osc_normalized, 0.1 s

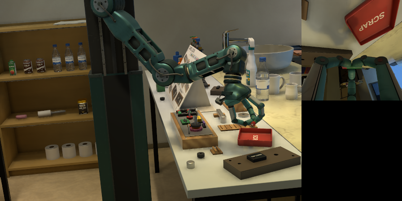R 358 473 922, 24 47 -85, -19 88 43, 11, tips 0 -10 135, 9 5 135, -18 10 137. Base. Camera 1620 58 1373, -96 5 -26, 7 100 -7

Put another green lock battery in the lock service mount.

[0.043, -0.108, 0.018, -0.123, -0.053, 0.136, 1.00, 0.000, 0.000, 0.000, 0.000, 0.000, 0.000, 0.000, 0.000, 0.000, 0.000, 0.000, 0.000]
